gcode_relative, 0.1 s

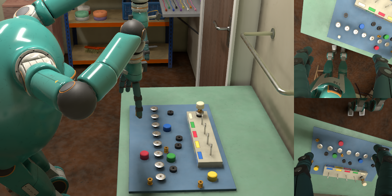R 316 -330 254, -1 9 -100, -2 100 9, 126, tips 0 -75 146, 12 74 147, -12 74 147. L 434 -72 314, 0 0 -100, 0 -100 0, 126, tips 0 75 145, 12 -74 147, -12 -74 147. Base. Camera -6 -1393 880, 29 82 -49, 94 -33 0

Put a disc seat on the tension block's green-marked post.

T1 G91 G1 X3.3 Y1.5 Z-1.5
